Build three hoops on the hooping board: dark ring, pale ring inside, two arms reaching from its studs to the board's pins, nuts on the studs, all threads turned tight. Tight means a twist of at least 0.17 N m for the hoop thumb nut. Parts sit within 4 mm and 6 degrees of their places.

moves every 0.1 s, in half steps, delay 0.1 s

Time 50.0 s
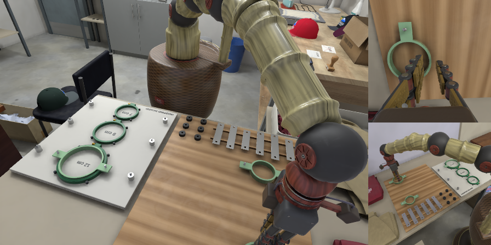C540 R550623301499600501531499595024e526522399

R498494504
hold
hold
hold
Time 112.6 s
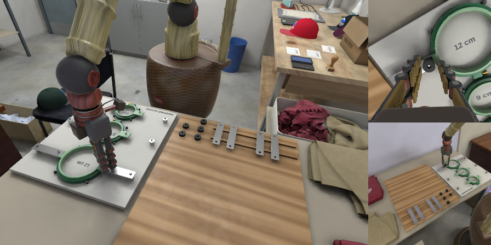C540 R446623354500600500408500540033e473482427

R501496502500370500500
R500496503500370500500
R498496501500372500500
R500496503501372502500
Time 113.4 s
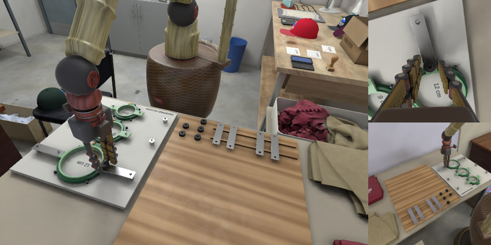C540 R446623353500600500481500402033e473483427

R502496503498370501500
R502496503500372500500
R501496502500372500500
R500496503500398500500
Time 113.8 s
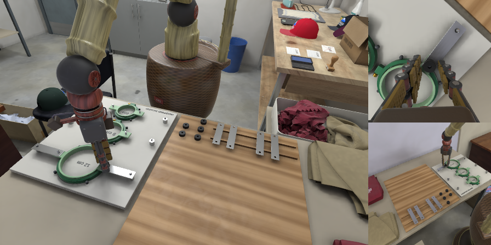C540 R446623354500600500556500417033e473483427

R500496503500444500500
hold
R500496503
hold
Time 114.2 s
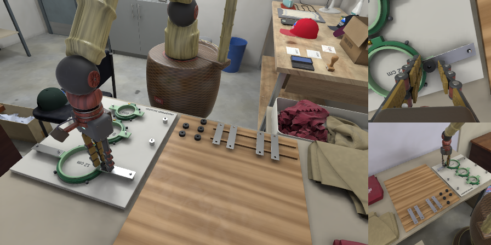C540 R446623353500600500581500442033e473483427

R500496503498500501485
hold
R500496503500500500500
hold
hold
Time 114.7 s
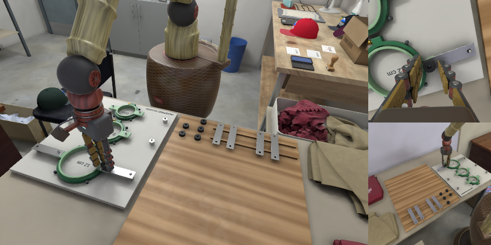C540 R446623354500600500581500442028e473483427

hold
hold
hold
R500496503500508500494
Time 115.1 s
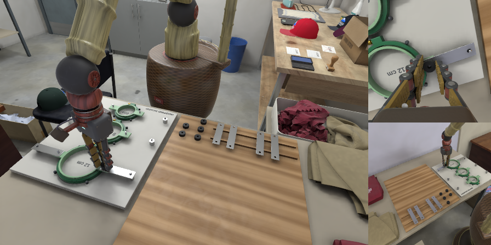C540 R446623353500600500581500442023e473483427

R500496503500550500500
R500496503500596500500
R500498503500624500500
R500498503500628500500
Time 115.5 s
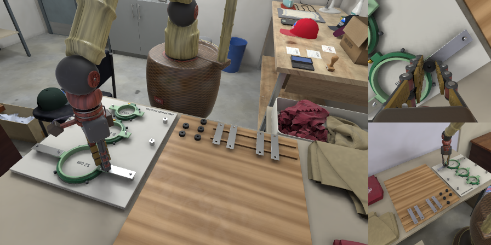C540 R446623353500600500540500408023e473483427

R500496503498630501500
R500496503498630501500
R500496503499630498500
R498496504499630498500
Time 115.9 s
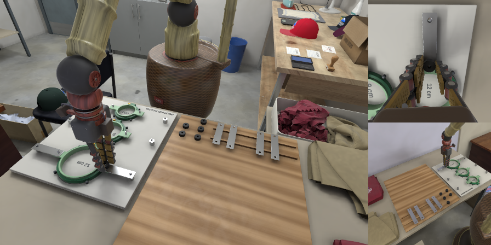C540 R446623353500600500453500412023e473483427

R498498504499630498500
R498498504500630500500
R500496503500628500500
R501496504500628500500
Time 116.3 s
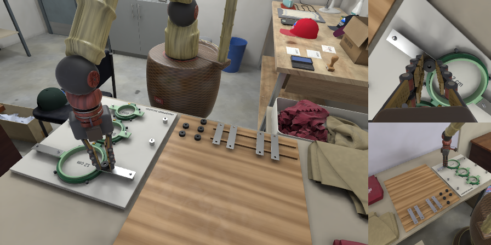C540 R446623353500600500402500481022e473483427

R501496504500630500500
R501496504499630498500
R501496504499630498500
R501498504500630500500
